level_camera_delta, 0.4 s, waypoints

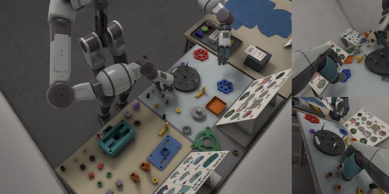R 150 1377 979, 5 100 1, 100 -5 -5, 18, tips 21 31 153, 23 85 155, 9 54 93. L 470 1279 1120, -1 88 -48, 1 48 88, 30, tips 21 -33 153, 30 -83 155, 6 -83 155. Base. Camera 2249, 2 83 56, 100 -3 0

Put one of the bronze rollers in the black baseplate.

R499508500500500500499t500500500i500500499m500500500 L500500500500500500501t500501500i500500500m500500500 B500500500
